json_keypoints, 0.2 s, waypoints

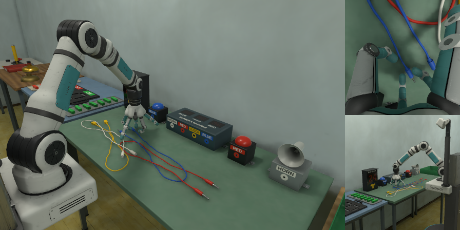R 560 227 16, 0 0 -100, 1 100 0, 44, tips 0 -30 132, 113 -37 129, 18 24 133, -18 24 133, -113 -37 129. Base. Camera -67 -646 582, 65 64 -41, 70 -71 2
{"arm": {"points": [560.0, 227.5, 135.9, 559.3, 195.2, 16.0, 560.0, 259.3, 15.8], "thumb": [0.0, -30.0, 132.4], "index": [112.7, -36.7, 129.2], "middle": [17.7, 24.4, 132.8], "ring": [-17.8, 24.1, 132.8], "little": [-112.7, -36.7, 129.2]}, "base": [0.0, 0.0, 0.000]}

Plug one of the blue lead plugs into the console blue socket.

{"arm": {"points": [559.5, 228.6, 121.2, 559.1, 196.1, 1.3, 559.3, 260.7, 1.1], "index": [112.7, -36.8, 129.1], "middle": [17.9, 24.6, 133.1], "ring": [-17.9, 24.6, 133.1], "little": [-112.7, -36.8, 129.1]}, "base": [-0.1, 0.0, 0.000]}
